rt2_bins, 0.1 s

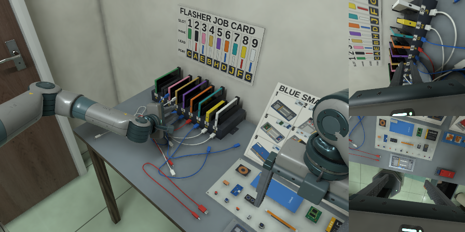R 490 -325 287, 0 0 -100, 0 -100 0, 128. L 789 228 91, 91 20 -36, -29 -32 -90, 21. Base. Camera 156 -312 756, 59 50 -64, 64 -77 -1

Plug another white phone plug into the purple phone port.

0 128 128 128 128 128 128 0 126 128 127 121 134 117 214 128 128 128
